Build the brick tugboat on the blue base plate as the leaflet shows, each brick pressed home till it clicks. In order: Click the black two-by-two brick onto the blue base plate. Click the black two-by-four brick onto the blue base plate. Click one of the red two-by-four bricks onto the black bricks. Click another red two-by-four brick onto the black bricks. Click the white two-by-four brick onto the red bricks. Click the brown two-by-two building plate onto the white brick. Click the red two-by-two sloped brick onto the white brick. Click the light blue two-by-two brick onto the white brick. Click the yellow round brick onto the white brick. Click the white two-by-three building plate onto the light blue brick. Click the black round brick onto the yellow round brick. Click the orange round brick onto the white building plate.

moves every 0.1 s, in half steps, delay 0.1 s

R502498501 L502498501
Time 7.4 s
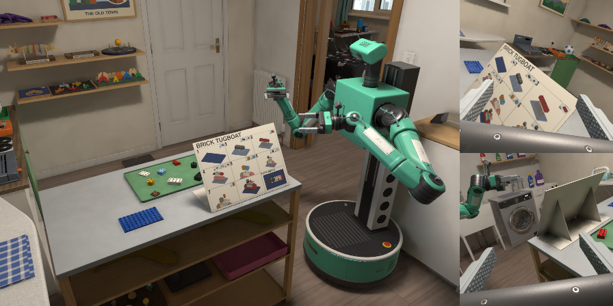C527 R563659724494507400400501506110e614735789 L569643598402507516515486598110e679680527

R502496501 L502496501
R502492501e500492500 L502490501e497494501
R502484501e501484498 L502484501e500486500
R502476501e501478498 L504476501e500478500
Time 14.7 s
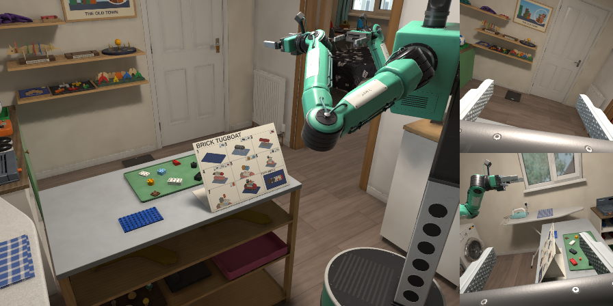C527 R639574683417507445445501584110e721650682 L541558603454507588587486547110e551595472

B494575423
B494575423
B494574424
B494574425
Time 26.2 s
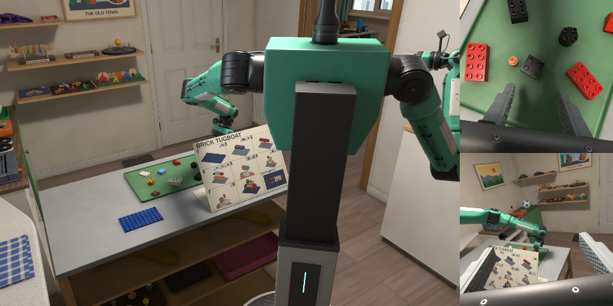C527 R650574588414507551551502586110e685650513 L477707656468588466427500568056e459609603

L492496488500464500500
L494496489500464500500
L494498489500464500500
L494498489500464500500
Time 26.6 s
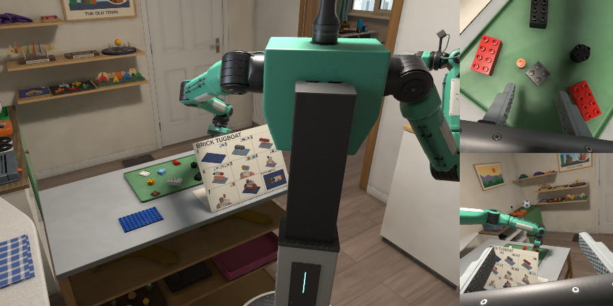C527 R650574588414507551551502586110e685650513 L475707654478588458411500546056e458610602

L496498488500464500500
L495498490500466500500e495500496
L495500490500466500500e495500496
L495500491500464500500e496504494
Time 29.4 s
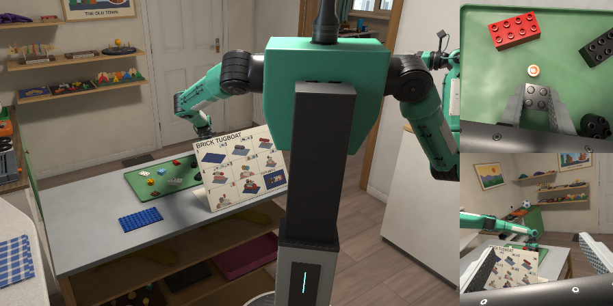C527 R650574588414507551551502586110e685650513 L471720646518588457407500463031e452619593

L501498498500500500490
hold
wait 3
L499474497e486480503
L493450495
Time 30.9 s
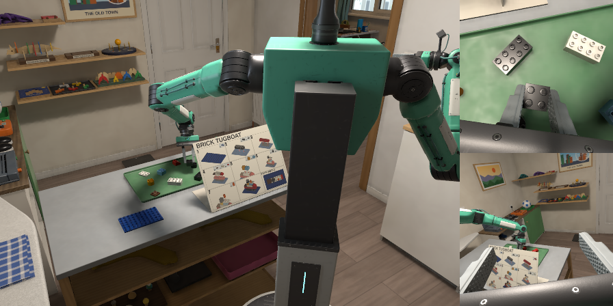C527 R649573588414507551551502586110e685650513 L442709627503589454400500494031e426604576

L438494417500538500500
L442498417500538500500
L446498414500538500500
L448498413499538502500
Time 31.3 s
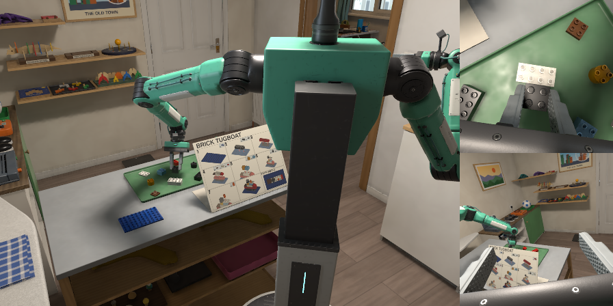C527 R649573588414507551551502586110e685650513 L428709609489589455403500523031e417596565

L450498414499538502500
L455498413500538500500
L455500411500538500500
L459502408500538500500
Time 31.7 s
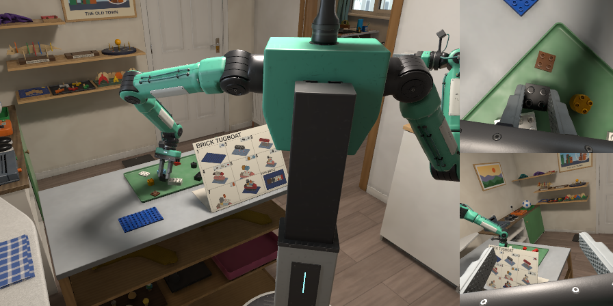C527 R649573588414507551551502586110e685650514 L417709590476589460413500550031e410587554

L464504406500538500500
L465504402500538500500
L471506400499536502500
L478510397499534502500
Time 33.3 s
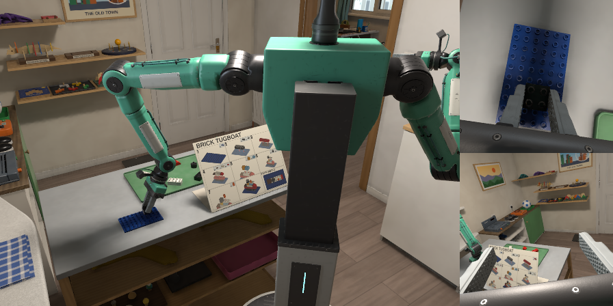C527 R649573588414507551551501586110e685650514 L410715543460588476449500586031e406578543

L504512495
L501510498
L501508498
L501506496
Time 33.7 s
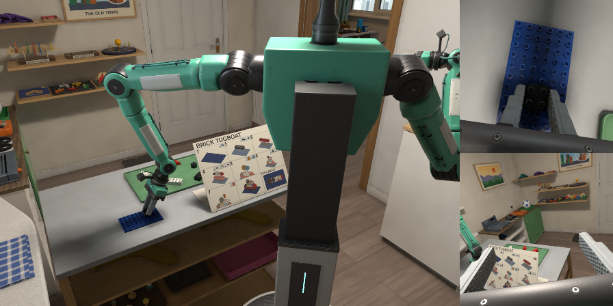C527 R649574589414507551551502586110e685650514 L410717542460588476449500586031e406580544

L501504498
L501502498
L501502498
hold
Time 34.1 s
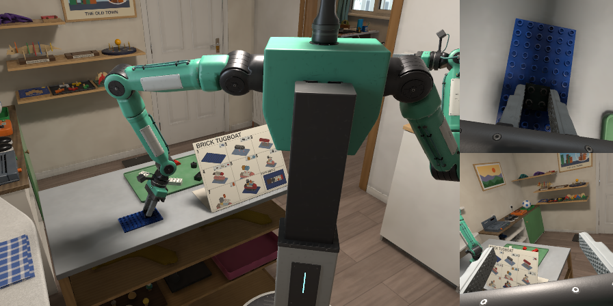C527 R649574588414507551551502586110e685650514 L410718542459588476449500586031e406581544

hold
L501508498
L501516498501500498500
L501520498501500496500
L501522498
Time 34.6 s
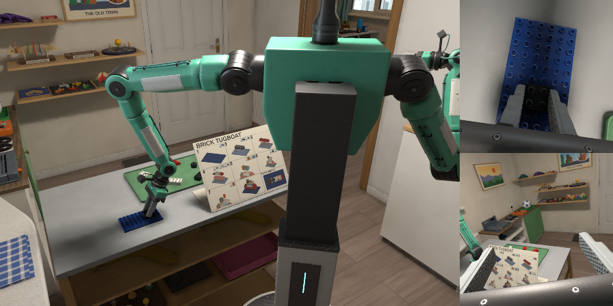C527 R650574588414507551551502586110e685650514 L410719542460588476449500586031e407582545

hold
L501522498
hold
hold
L501510498501500496500
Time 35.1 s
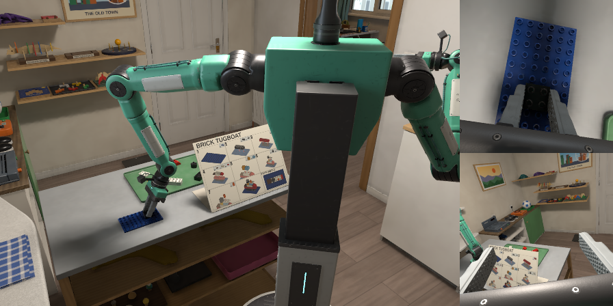C527 R650574588414507551551502586110e684650513 L410719542459588476449500586031e407582545

L501500498501500498515
L501498498
hold
L503496499500500500500
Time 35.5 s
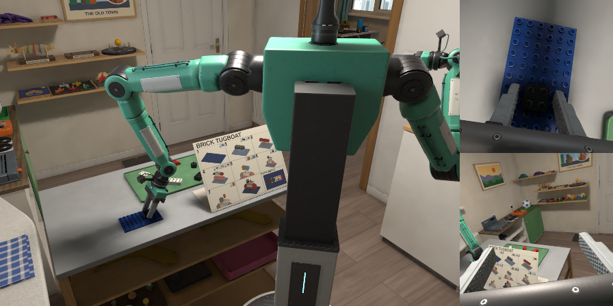C527 R649573589414507551551502586110e685650514 L410719542460588476449500586046e406582544

hold
hold
L501500498
hold
hold
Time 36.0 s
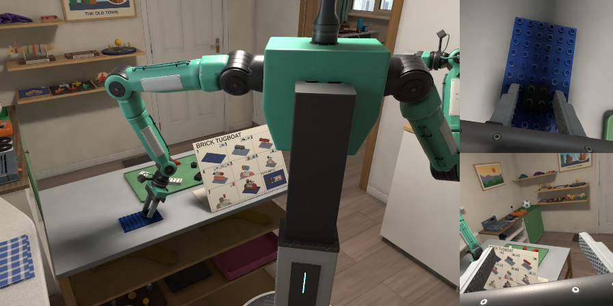C527 R649573588414507551551502586110e685650514 L410719542460588476450501586046e407582544

L501474498
L499452504
L486454531500498500500
L475468563499496502500
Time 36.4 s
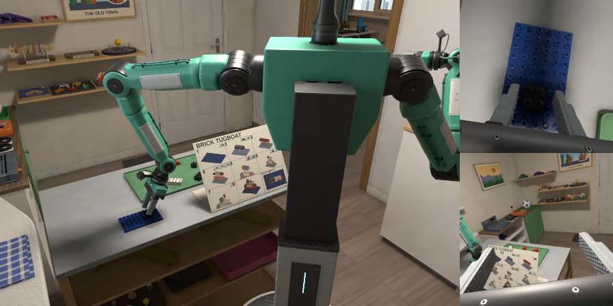C527 R649573588414507551551502586110e685650514 L410713543460588476449500586046e406575542

L480476584496490505500
L494482597496486505511
L513486598495484507500
L525488596494482509500e514540542
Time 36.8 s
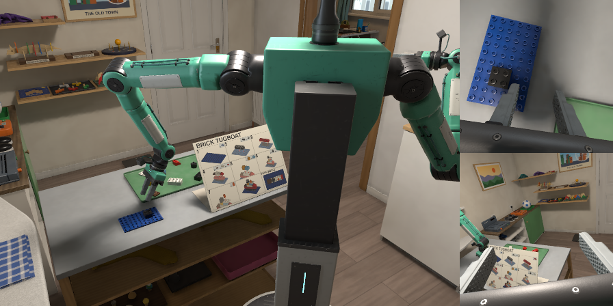C527 R649573589414507551551502586110e685650514 L407708563459586471443501582056e406578545

L534490593494480509500e520548553
L540490595494478510500e524556553
L547494587492478510500e530558559
L551498584493478508500e537560564
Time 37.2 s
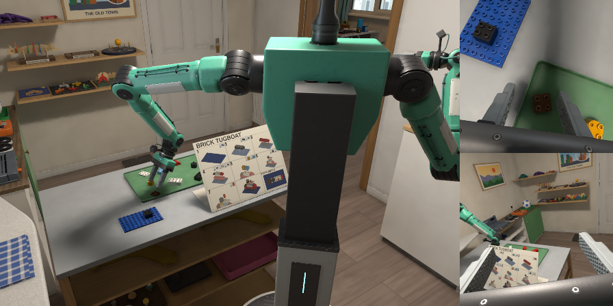C527 R649573589414507551551502586110e685650514 L414707583459582460430500572057e411589557

L555498584493478508500e543558566
L561500580491478507500e550556569
L566500578491480507500
L570502573491480507500
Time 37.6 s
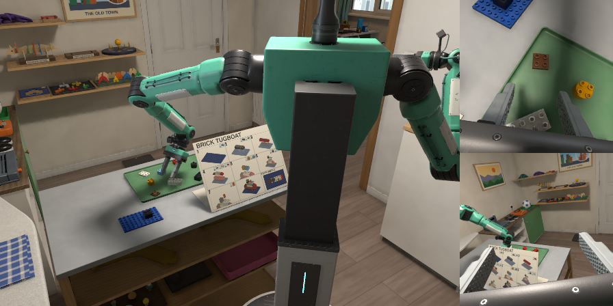C527 R649573589414507551551502586110e685650513 L427707602462576448419500559057e422601571

L577506567491482507500
L584508559493484506500
L589512546494486504500
L589514535495488502500
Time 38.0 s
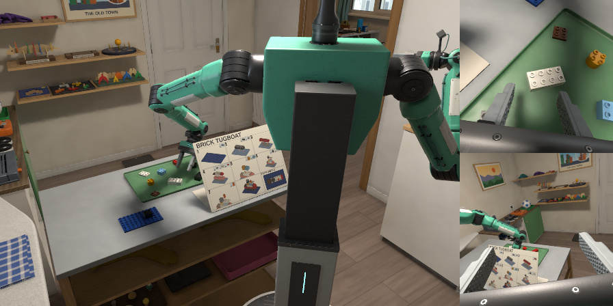C527 R649574589414507551551502586110e685650513 L444709616467571438412500547057e437612584

L575514517497492501500
L555512502
L527506496
hold
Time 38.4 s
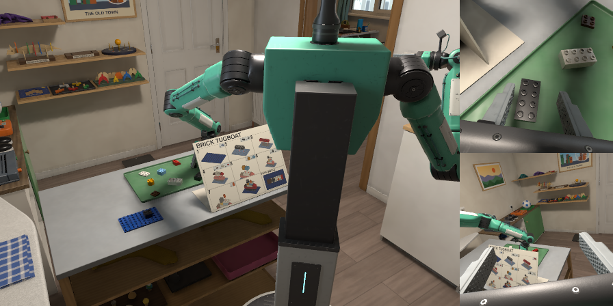C527 R650574589414507551551502586110e685650513 L459712619469569435410500543057e444617588

hold
hold
hold
hold
L497514490e507504505
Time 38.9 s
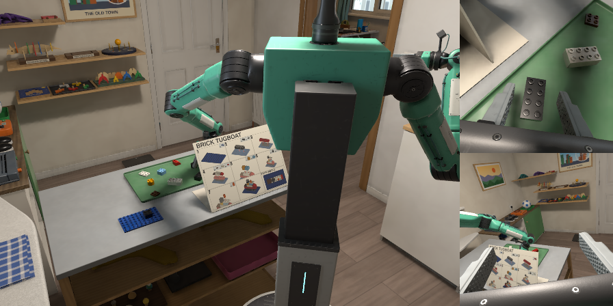C527 R650574589414507551551502586110e685650513 L459712619469570435410500543057e444617588

L496528483
L495534485
L498530493
L499518497
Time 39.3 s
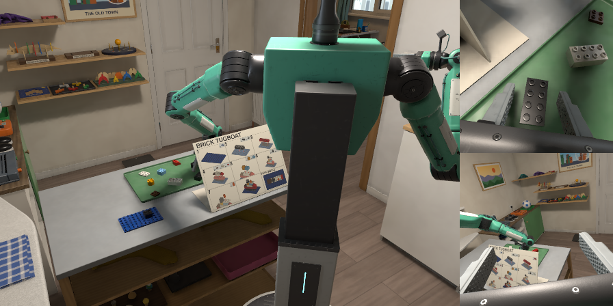C527 R649574588414507551551502586110e685650513 L458718617469570435410500543057e446619588

hold
hold
L501498498500498500460
L501498498500498500460
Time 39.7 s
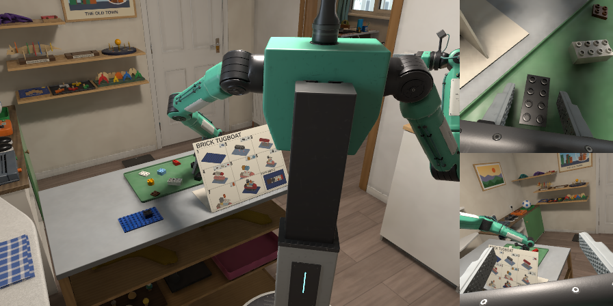C527 R650574588414507551551502586110e685650513 L458720617469570435410500543056e447620588

L501498498500500500460
L501498498500500500490
L501498498500500500490
L501498498502500501490
hold
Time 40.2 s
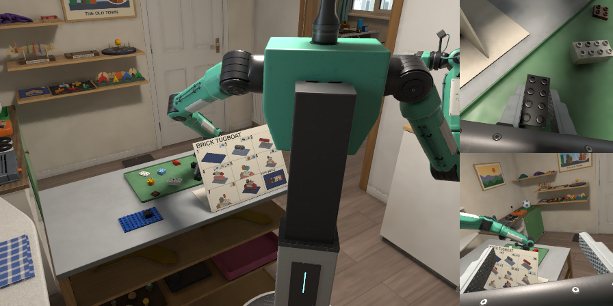C527 R650574588414507551551502586110e685650513 L458720617469569435409500543030e447620588

L499498497500500500500
hold
hold
hold
L501474498
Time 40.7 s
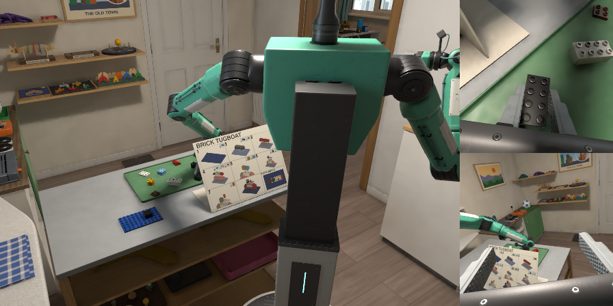C527 R650574588414507551551502586110e685650513 L458720617469570435409500543030e447620588

L494454498
L463454496500502500500
L433468491500504500500
L414476479500508500500
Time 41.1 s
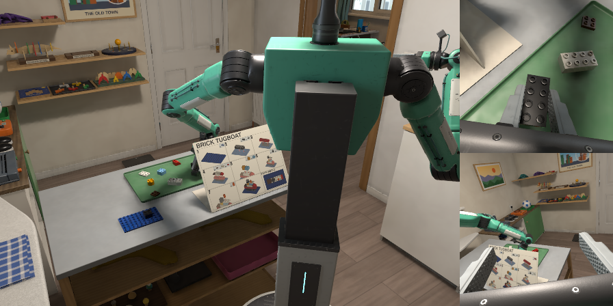C527 R650574588414507551551502586110e685650513 L451711617468570436410500544030e439614585

L408480461500510500500e450464469
L412484446500514500500
L417486437500516500500
L422488431499518502500
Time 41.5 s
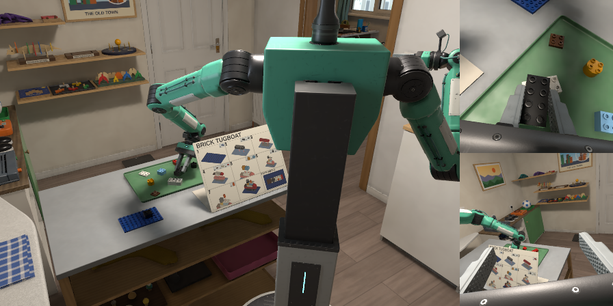C527 R649573588414507551551502586110e685650513 L432708606462570439415500553030e427606576

L427490428499518502500
L431492423500520500500
L433494420500520500500
L438494417500520500500
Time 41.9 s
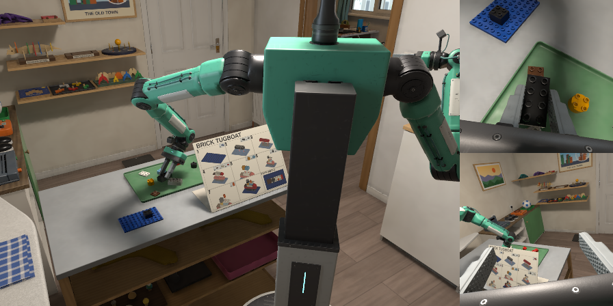C527 R649574588414507551551502586110e685650513 L416707590453569445424500565030e417598564

L442496417500518500500
L446498414500518500500
L449498411500518500500
L454500409500520500500
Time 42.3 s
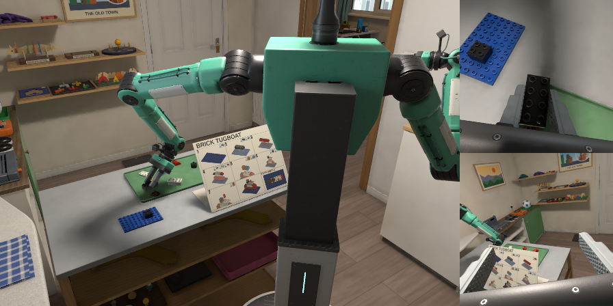C527 R649573588414507551551502586110e685650514 L403706572446569453434500575030e410589554

L461502407500518500500
L469504404500516500500
L476506402500516500500
L489510403500514500500
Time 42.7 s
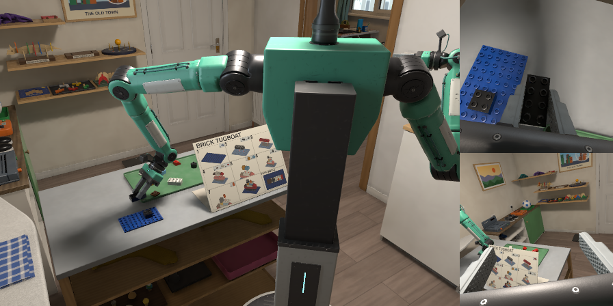C527 R649573588414507551551502586110e685650514 L396707552440570460445500583030e407583547

L500512408500510500500
L512512425500506500500
L518510449
L515506474
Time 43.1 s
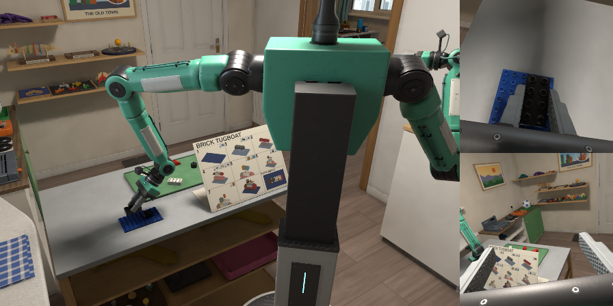C527 R649573588414507551551502586110e685650514 L397710536438570464449500586030e407583545

hold
hold
hold
L501504498
L501512498499498502500
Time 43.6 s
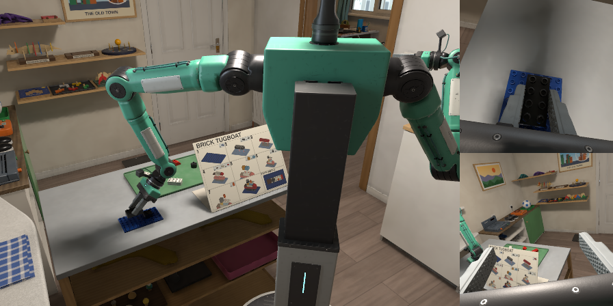C527 R649573588414507551551502586110e685650514 L398711535438570463449500586030e407583545

L502520501
L502524501e508520518
L504520500e507522514
L507514503e505516509
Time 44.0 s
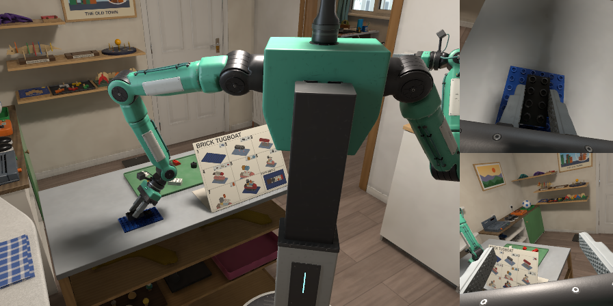C527 R649573589414507551551502586110e685650514 L398715535438569462448500586030e408588548

L506508500
L502506501
L501504498
L501504498
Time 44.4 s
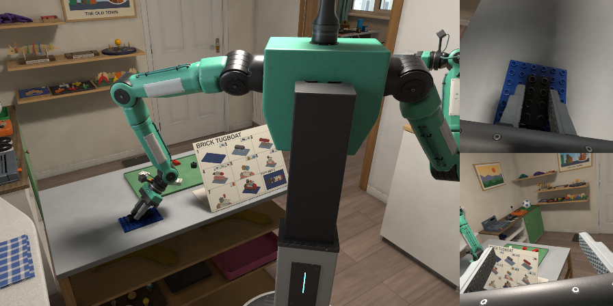C527 R649573588414507551551502586110e685650514 L399717536438569462448500586030e409590549

hold
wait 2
L501500498
L501496498
hold
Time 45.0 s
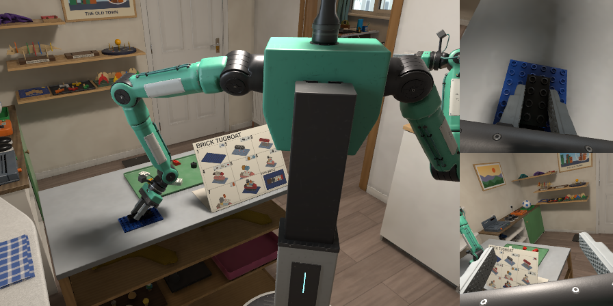C527 R649574588414507551551502586110e685650514 L399717536438569462448500586030e409590548

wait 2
L501500496
L501504498
L501504498
hold
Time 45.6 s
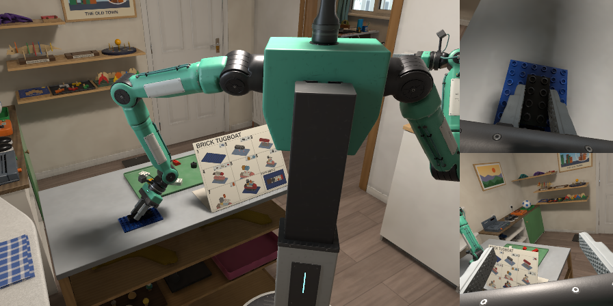C527 R649573588414507551551502586110e685650514 L399718536438569462448500586030e409590549

hold
L501510498501500498500
L501518498501500496500
L501522498504500495500
L501524498
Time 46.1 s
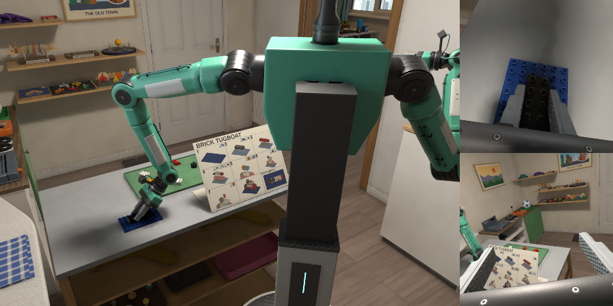C527 R650574588414507551551502586110e685650514 L399718536438569463448500586030e409591549

hold
L501524498
L501524498503500493500
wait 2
L503512499501500496500
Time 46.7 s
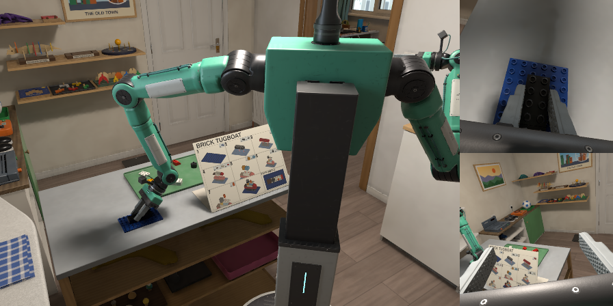C527 R650574588414507551551502586110e684650514 L399719536438569463449500586030e409591549

L503502499500500500515
L503498499
hold
hold
